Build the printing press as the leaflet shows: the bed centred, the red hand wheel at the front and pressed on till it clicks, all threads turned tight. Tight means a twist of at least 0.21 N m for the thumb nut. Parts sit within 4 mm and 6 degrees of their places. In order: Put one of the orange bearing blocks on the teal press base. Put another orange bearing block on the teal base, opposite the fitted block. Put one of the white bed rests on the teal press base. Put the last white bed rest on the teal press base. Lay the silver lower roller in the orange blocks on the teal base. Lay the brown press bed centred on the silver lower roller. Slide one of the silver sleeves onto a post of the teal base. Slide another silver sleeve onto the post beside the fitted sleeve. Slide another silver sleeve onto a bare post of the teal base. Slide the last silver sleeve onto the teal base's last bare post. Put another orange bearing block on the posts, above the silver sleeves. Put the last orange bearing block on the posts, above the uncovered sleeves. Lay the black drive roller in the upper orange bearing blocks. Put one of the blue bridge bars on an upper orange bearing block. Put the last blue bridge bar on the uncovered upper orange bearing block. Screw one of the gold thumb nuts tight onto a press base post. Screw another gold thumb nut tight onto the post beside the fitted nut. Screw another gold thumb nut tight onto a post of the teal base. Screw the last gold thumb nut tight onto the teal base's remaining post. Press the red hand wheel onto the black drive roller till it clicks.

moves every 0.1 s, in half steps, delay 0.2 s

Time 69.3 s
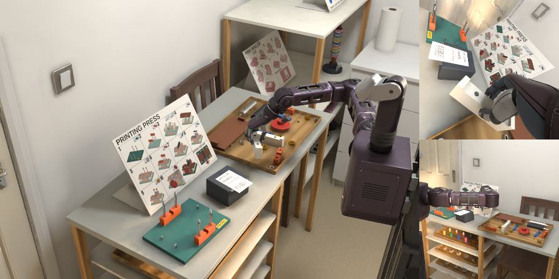C533 R547751635500600500400500493019t512523604i520554605m505555605r491536547l482535543e636704646

B502500505
B506498518
B513496536
B518495551
B521495561
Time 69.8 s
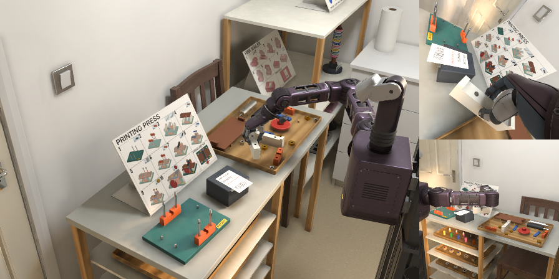C533 R542751633500600500401500489019t512523604i520554605m505555605r491536547l482535543e632704647

B521494562
B519495555
B515496540
B508498521
